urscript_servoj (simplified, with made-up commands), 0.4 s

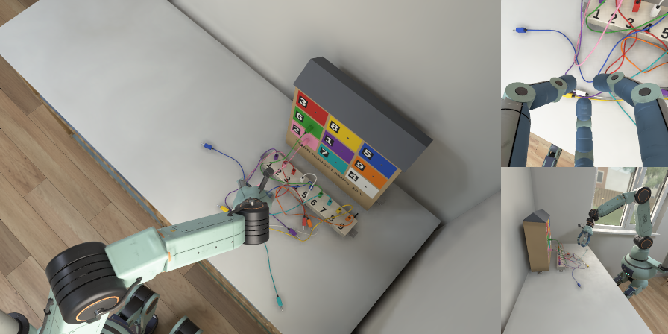R joints 24 11 105 -133 -45 -124, 512 -103 167, 45 30 -84, -24 -87 -43, 22, tips 0 -18 146, 17 9 147, -17 9 146. Torso joints 166. Base. Camera 191 -310 1284, 32 21 -92, 58 -81 1
servoj([0.4216, 0.1847, 1.8266, -2.3245, -0.7895, -2.1661])
rq_move(216)
set_thumb([0.000, -0.018, 0.146])
set_index([0.017, 0.009, 0.147])
set_middle([-0.017, 0.009, 0.146])
set_torso([0.166])
set_base([0.000, 0.000, 0.0000])

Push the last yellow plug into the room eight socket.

servoj([0.5115, 0.4986, 1.5778, -2.3847, -1.2530, -2.4048])
set_thumb([0.000, -0.019, 0.146])
set_index([0.016, 0.009, 0.146])
set_base([0.000, 0.000, -0.0001])
